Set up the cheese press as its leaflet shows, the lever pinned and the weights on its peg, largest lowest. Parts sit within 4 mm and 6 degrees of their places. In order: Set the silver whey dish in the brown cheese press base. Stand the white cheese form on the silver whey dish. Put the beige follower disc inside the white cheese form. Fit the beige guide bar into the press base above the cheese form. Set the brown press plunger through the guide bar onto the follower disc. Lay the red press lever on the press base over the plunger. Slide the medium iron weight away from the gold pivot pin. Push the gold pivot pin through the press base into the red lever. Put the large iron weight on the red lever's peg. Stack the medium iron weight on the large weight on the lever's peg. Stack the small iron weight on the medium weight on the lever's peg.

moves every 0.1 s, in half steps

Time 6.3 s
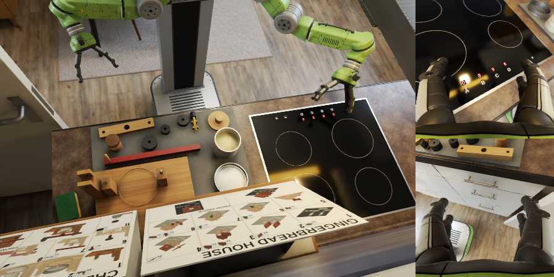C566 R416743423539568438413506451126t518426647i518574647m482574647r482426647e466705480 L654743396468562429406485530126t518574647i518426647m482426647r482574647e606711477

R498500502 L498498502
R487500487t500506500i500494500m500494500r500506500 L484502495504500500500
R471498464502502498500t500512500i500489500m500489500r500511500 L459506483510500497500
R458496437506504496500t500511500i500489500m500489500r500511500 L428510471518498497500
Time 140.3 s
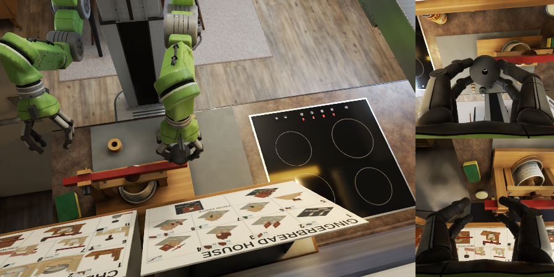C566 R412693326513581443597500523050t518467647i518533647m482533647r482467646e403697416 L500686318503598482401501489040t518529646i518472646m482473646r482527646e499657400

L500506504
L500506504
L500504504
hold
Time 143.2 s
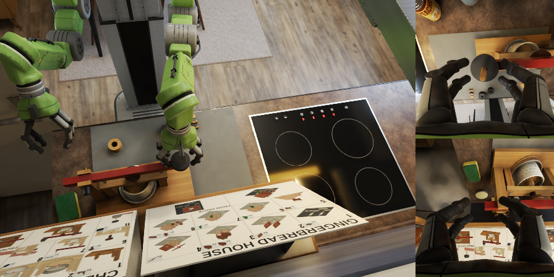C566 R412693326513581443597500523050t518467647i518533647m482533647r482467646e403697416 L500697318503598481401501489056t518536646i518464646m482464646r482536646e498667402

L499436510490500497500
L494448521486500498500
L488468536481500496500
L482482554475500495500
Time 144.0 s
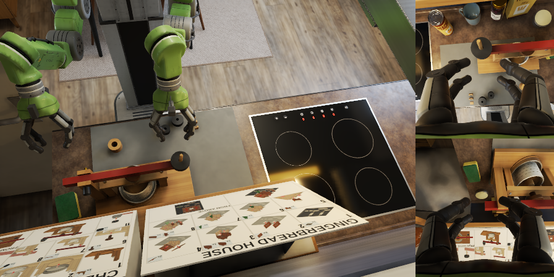C566 R412693326514581443597500523050t518467647i518533647m482533647r482467646e402697416 L495689335509586449401505491052t518534646i518466646m482466646r482533646e495685426

L499586577477512491500t500490498i500514497m500514497r500486497
L503592578489516491500t500499500i500502500m500502500r500498500
L503592580501516494500i500497501m500497501r500504501
L503590580514516496500
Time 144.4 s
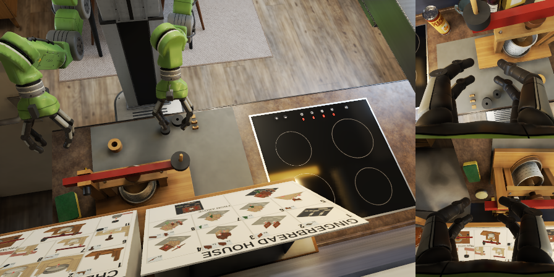C566 R412693326514581443597500523050t518467647i518533647m482533647r482467646e403697416 L495706351508579440400510500044t518531646i518471646m482471646r482529646e497703449

L503590582522516500500t500502501
L503588580526516501500i500498500
L505588580528516501500
L505588578530516501500
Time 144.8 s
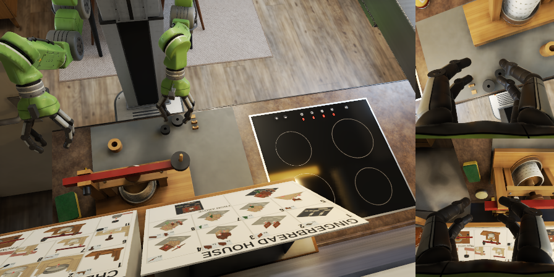C566 R412693326514581443597500523050t518467647i518533647m482533647r482467646e403697416 L496724367502588452401509513050t518533647i518467647m482468647r482533647e499707464

L504588574532516502500
L502582556530512503500
L502574536528508503500
L502554518525504503500
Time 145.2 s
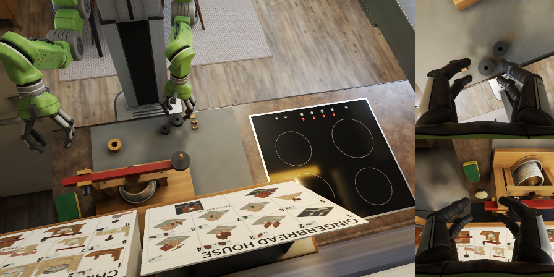C566 R412693326513581443597500523050t518467647i518533647m482533647r482467646e403697416 L496741379497596472403504523050t518533647i518467647m482468647r482533647e499707469

L501534508517502504500
L500516502508500503500
hold
hold
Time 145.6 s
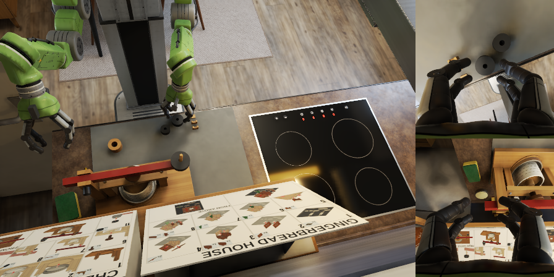C566 R412693326513581443597500523050t518467647i518533647m482533647r482467646e403697416 L496746380495598480403500524050t518533647i518467647m482468647r482533647e499707466

hold
hold
hold
L500500500
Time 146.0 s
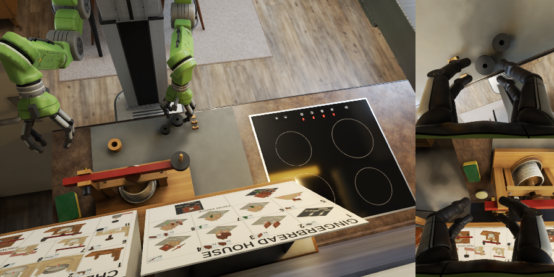C566 R412693326513581443597500523050t518467647i518533647m482533647r482467646e403697416 L496746380495598480403500524050t518533647i518467647m482468647r482533647e499707466

L500500498
hold
hold
hold
Re500498500 L500516502500502500500e500514500
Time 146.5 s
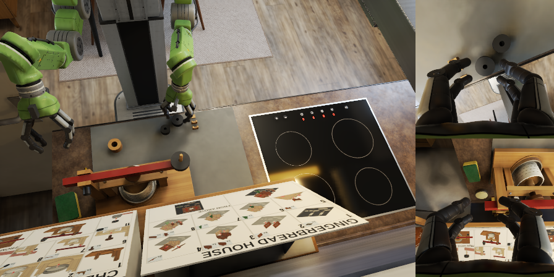C566 R412693326513581443597500523050t518467647i518533647m482533647r482467646e403697416 L496746379495598480403500524050t518533647i518467647m482468647r482533647e499707466

L498530502
L498536502
L500532502
L500530502
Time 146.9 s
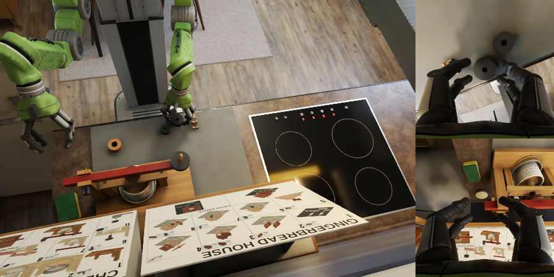C566 R412693326513581443597500523050t518467647i518533647m482533647r482467646e403697416 L496753379495598480403500525050t518533647i518467647m482468647r482533647e499710467

L500522502
L500512502
hold
hold
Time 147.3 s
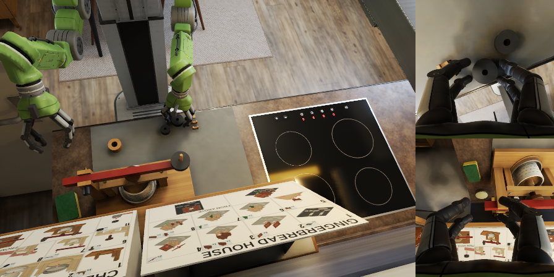C566 R412693326513581443597500523050t518467647i518533647m482533647r482467646e403697416 L496756379495598480403500525050t518533647i518467647m482468646r482533647e499711467

Lt500497500i500503500m500503500r500497500
Lt500491500i500509500m500508500r500491500
Lt500497499i500504499m500504499r500496499
L500502502t500490497i500515496m500516496r500483496
L500502502t500481493i500527490m500528490r500471490
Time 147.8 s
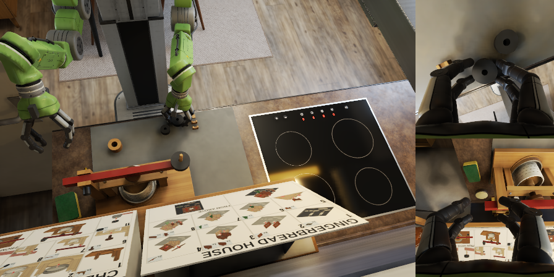C566 R412693326513581443597500523050t518467647i518533647m482533647r482467646e403697416 L496756379495598480403500525036t518526646i518475646m482475645r482526646e499712467

Lt500475490i500534485m500534485r500465485
Lt500480493i500530487m500528488r500470487
Lt500482493i500527488m500527488r500471487
Lt499484494i500525490m500525490r500473489
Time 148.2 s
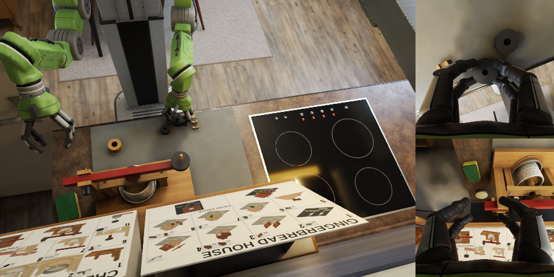C566 R412693326513581443597500523050t518467647i518533647m482533647r482467646e403697416 L496756379495598480403500525025t519521645i518479644m482480644r482521645e499712467

Lt499485494i500524490m500523490r500476490
Lt499486495i500523491m500522491r500477491
Lt499487496i500522492m500521492r500478492
Li500521492m500520492r500479492
L500496502498500498500t499488496i500520493m500519493
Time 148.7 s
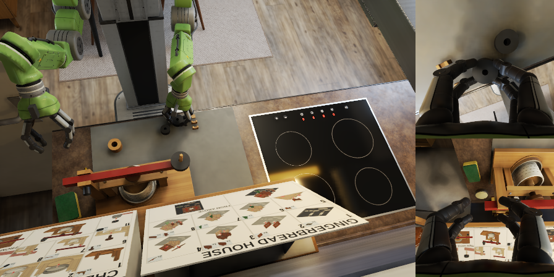C566 R412693326513581443597500523050t518467647i518533647m482533647r482467646e403697416 L496756379495598480403500525026t519521645i518479645m482480645r482521645e499712467

L500480504494500499500i500519493m500518493r500481493
L498460504490500497500t499489496m500517494
L500440498486498498500i500518494m500516494r500482493
L499426492482496498500i500517494
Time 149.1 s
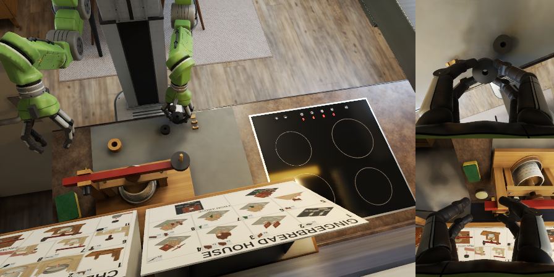C566 R412693326513581443597500523050t518467647i518533647m482533647r482467646e403697416 L496747379497596472403503524026t519521645i518479645m482480645r482521645e499710470

L499414476475494497500t499490496r500483493
L498408460469490495500r500483494
L498404450467488496500
L498400446465488496500
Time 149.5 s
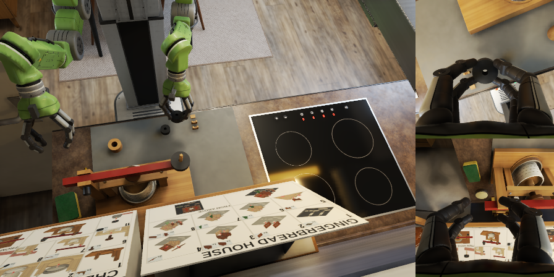C566 R412693326513581443597500523050t518467647i518533647m482533647r482467646e403697416 L496728370502588453402510516026t519522645i518479645m482480645r482521645e499708469

L498398444468488498500
L498398446474488499500t500489496r500482493
L498400444480488502500
L500402442486488504500
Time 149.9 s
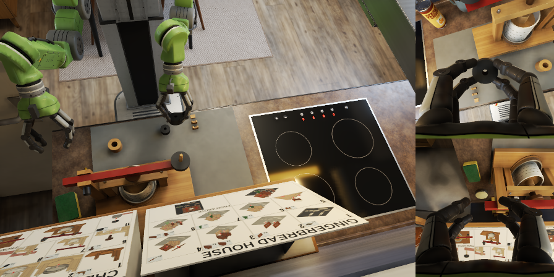C566 R412693326513581443597500523050t518467647i518533647m482533647r482467646e403697416 L495708357506579439401512505026t519521645i518479645m482480645r482521645e498705459

L499402440490488503500
L499400438492488505500
L501406436494490505500
L503416435501490506500
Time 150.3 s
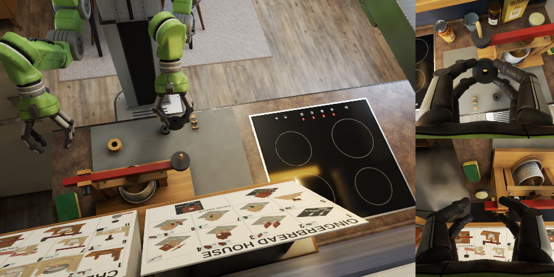C566 R412693326513581443597500523050t518467647i518533647m482533647r482467646e403697416 L496689343509577437400509497026t519521645i518479645m482480645r482521645e496695440

L505440439511490507500
L508460443519492508500
L512478442527494507500
Re500498498 L513486440533494508500e507432397
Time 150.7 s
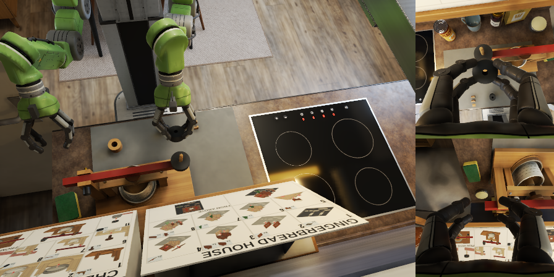C566 R412693326513581443597500523050t518467647i518533647m482533647r482467646e403697416 L497682331508587451400505492026t519521645i518479645m482480645r482521645e496679423

L515492440535494510500
L516494442531494509500
L511498458527496507500
L507502475521498506500
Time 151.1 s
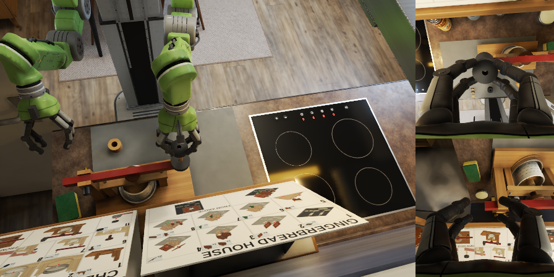C566 R412693325513581443597500523050t518467647i518533647m482533647r482467646e403697416 L499682320504596473401501489026t519521645i518479645m482480645r482521645e498663405

L503506488515500504500
L501508494510500503500
Lt499489497i501518494m501517494r501482493
L500500500
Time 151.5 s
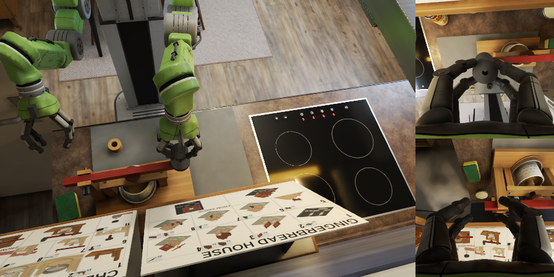C566 R412693326513581443597500523050t518467647i518533647m482533647r482467646e403697416 L500683318503598480401501489026t519521645i518479645m482481645r482521645e498657400

Li501517494m501517494r501482493
Li501517494m501516494r501482493
Lt499490496i501516494m501515494r501483493
Lt499491497i501515495m501514495r501484494
L503496506i501514495m501514495r501485494
L503496508i501514495m501513495r501485494
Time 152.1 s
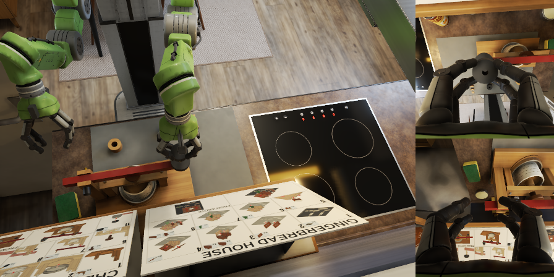C566 R412693326513581443597500523050t518467647i518533647m482533647r482467646e403697416 L500683318503598479401500489026t519522645i518479645m482480645r482521645e498658400

Li501514495m501513495r501485494
Li501514495m501513495r501485494
Li501514495m501513495r501485494
Li501514495m501513495r501485494
L500498502502500502500i502514495m502513495r502485494
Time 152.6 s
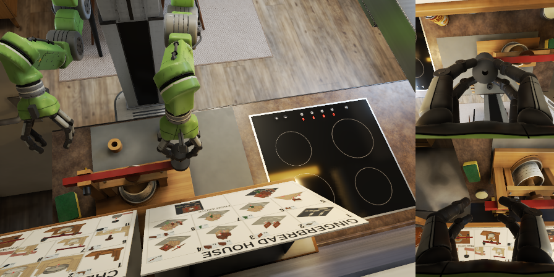C566 R412693326513581443597500523050t518467647i518533647m482533647r482467646e403697416 L500683319503598479401500489027t519522645i518479645m482480645r482521645e498658401

L502500502i502514495m502513495r502485494
L504500502502500502500i502514495m502513495r502485494
L506500501502500502500i502514495m502513495r502485494
L506500503502500502500i502514495m502513495r502485494
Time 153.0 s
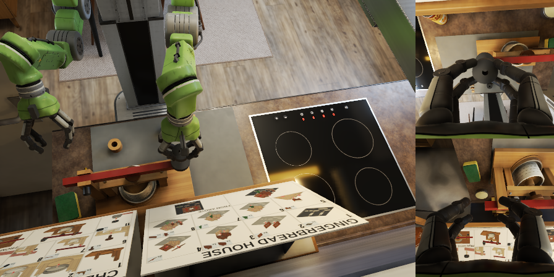C566 R412693326513581443597500523050t518467647i518533647m482533647r482467646e403697416 L500684318501598481401499489027t519522645i518479645m482480645r482521645e499656400

L502506504i502514495m502513495r502485494
L500508504i502514495m502513495r502485495
L498508504i502514495m502513495r502485495
L500508504i502514495m502513495r502485494
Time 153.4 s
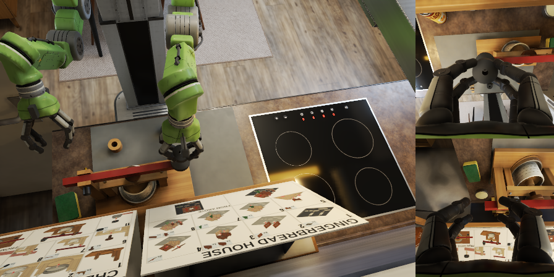C566 R412693326513581443597500523050t518467647i518533647m482533647r482467646e403697416 L501686318501598482401499489027t519522645i518479645m482480645r482521645e499658400

L500508504i502514495m502513495r502485494
L500508504i502514495m502513495r502485494
L500506504i502514496m502513495r502485495
L500504504i502514496m502513495r502485495
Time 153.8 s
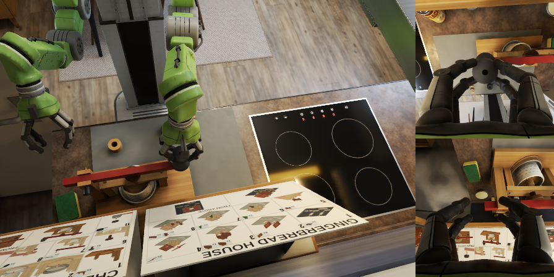C566 R412693326513581443597500523050t518467647i518533647m482533647r482467646e403697416 L501688318501598482401499489027t519522645i518479645m482480645r482521645e499659400

Li502514495m502513495r502485494
Li502514495m502514495r502485495
Lt499492497i502514495m502513495r502485495
Li502514495m502513495r502485495
L500508502i502514495m502513495r502485495
L498524502t499491497i502514495m502514495r502485494
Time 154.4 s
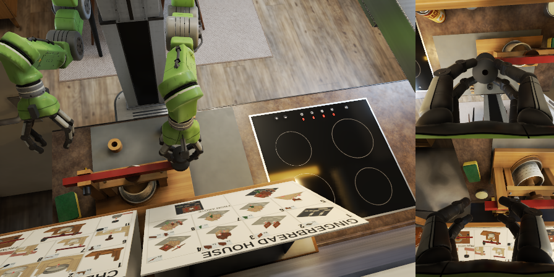C566 R412693326513581443597500523050t518467647i518533647m482533647r482467646e403697416 L501689318501598481401499489027t519522645i518479645m482480645r482521645e499660400

L498534504i502515495m502514495r502484494
L498534504t499490497i502515495m502515495r502484494
L500526504500500500500i502515495m502515495r502484494
L500518504i502515495m502515494r502484494
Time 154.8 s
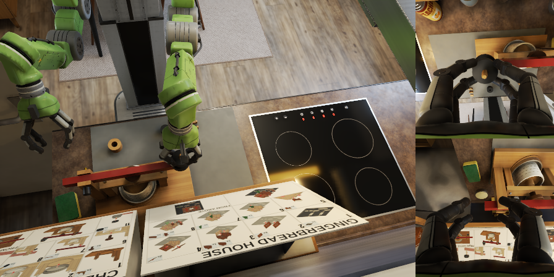C566 R412693326513581443597500523050t518467647i518533647m482533647r482467646e403697416 L500696318501598482401499489027t518522645i518479645m482480645r482521645e499665401

L500510504t500495499i501508498m501507498r501492498
Lt500500499i500501500m500501500r500499500
Lt500501500i500499500m500499500r500501500
Lt500502500i500499500m500499500r500502500
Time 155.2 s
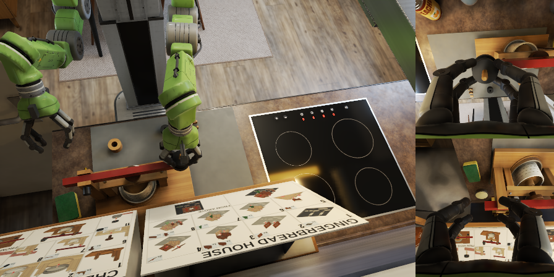C566 R412693326513581443597500523050t518467647i518533647m482533647r482467646e403697416 L500697318501598482401499489030t519523645i518477646m482479646r482522646e499666401

Lt500502500i500498500m500498500r500502500
Lt500503500i500498500m500497500r500503500
Lt500506500i500494500m500492500r500507500
Lt500505501i500492501m500492501r500507501
Li500495501r500505501
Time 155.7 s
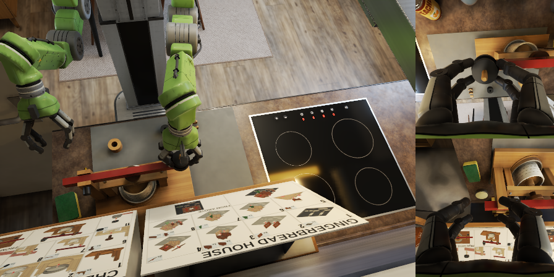C566 R412693326513581443597500523050t518467647i518533647m482533647r482467646e403697416 L500698318501598482401499489041t519529646i518472646m482472646r482529646e499666401

hold
hold
Re500498498 L500494502e501502492
L500482502t500501500
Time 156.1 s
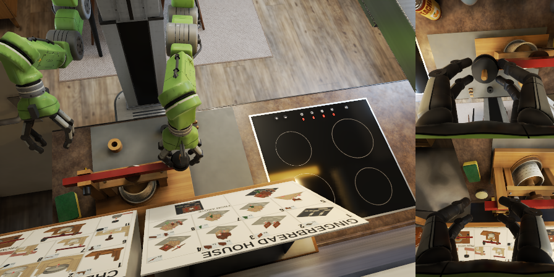C566 R412693326514581443597500523050t518467647i518533647m482533647r482467646e403697416 L500697318501598482401499489045t519530646i518469647m482470647r482531647e499666401

L500464504496500498500
L499452508492500499500
L498450514488500497500
L493460527483500496500
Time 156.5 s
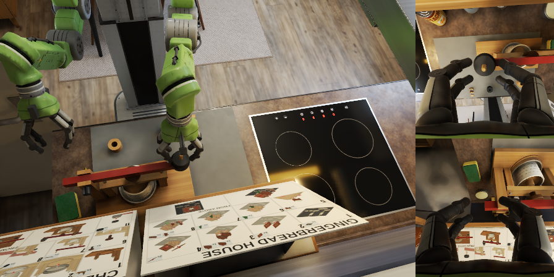C566 R412693326513581443597500523050t518467647i518533647m482533647r482467646e403697416 L500688319503597475401500489045t519531646i518470647m482470647r482531647e499664402

L485476546475500495500
L479492563471500495500i500501500m500501500r500499500
L478504573467502494500t500495499i500509498m500508498r500492498
L478520573469502491500t500496500i500503500m500503500r500497500
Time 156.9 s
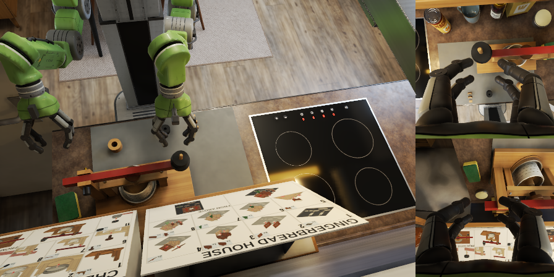C566 R412693326514581443597500523050t518467647i518533647m482533647r482467646e402697416 L496687331506589454401502489039t519529646i518474646m482473646r482527646e496677417

L480546571471504491500t500493499i500509498m500509498r500491498
L483566566475506493500t500500501i500498501m500499501r500501501
L483584566483508494500m500498501r500502501
L482594568493508495500
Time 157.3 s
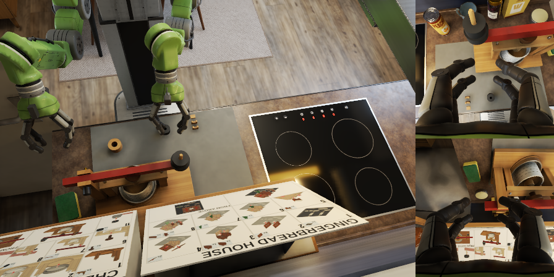C566 R412693326514581443597500523050t518467647i518533647m482533647r482467646e403697416 L492700344508580440400505493037t519527647i518474647m482474646r482526646e495698438

L482598568506510497500
L481598566518510500500
L479596563526510501500
L479598563530510503500
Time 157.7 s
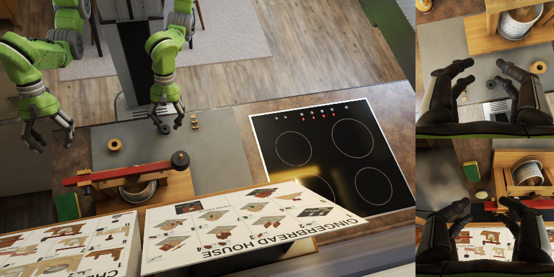C566 R412693326514581443597500523050t518467647i518533647m482533647r482467646e403697416 L488720358505587450400506501038t519527647i518473647m482473647r482527647e497706453

L481598561532510502500
L484596556532508502500
L487586542531506505500
L493574527529504505500
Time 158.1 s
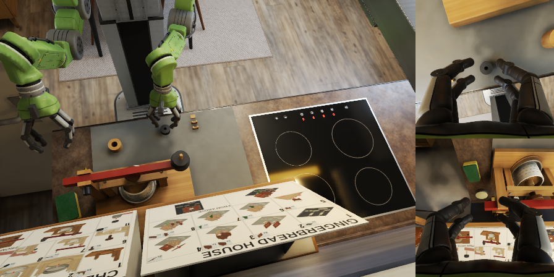C566 R412693326513581443597500523050t518467647i518533647m482533647r482467646e403697416 L484740368500595470400503507039t519527647i518473647m482473647r482527647e498707458

L497552512523502506500
L498532504517502504500
L500514502
hold
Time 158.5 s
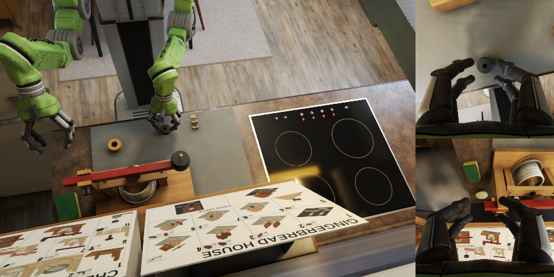C566 R412693326513581443597500523050t518467647i518533647m482533647r482467646e403697416 L484746369498598480400500508039t519527647i518473647m482473647r482527647e497707455

hold
hold
hold
hold
L500500498
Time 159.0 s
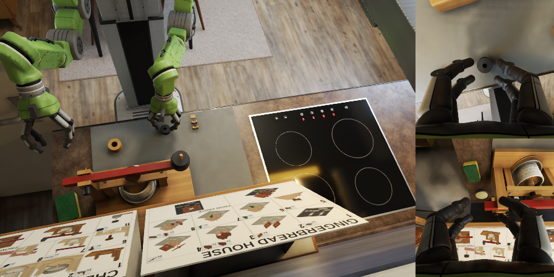C566 R412693326513581443597500523050t518467647i518533647m482533647r482467646e403697416 L484746369498598480400500508039t519527647i518473647m482473647r482527647e497707455

hold
L500500500
hold
hold
L500514502
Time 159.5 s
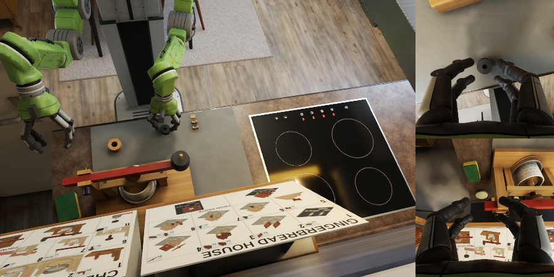C566 R412693326513581443597500523050t518467647i518533647m482533647r482467646e403697416 L484746369498598480400500508039t519527647i518473647m482473647r482527647e497707454

L500530502
L500536502
L500532502498498500500
L500528502
